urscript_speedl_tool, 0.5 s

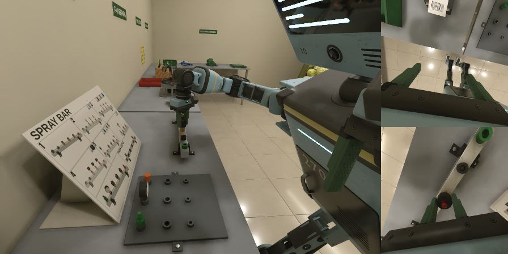R -23 352 795, 1 100 0, -65 0 -76, 33. L 193 155 126, 0 100 0, -10 0 99, 110. Base. Camera 1303, 2 42 91, 100 -4 0

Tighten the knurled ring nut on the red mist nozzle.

speedl(in_tool([0.000, -0.001, 0.000, 0.00, 0.00, 1.41]), a=5) # right
rq_move(192) # right
speedl(in_tool([0.000, 0.000, 0.000, 0.00, 0.00, 0.00]), a=5) # left
rq_move(0) # left
set_base([0.000, 0.000, 0.000])
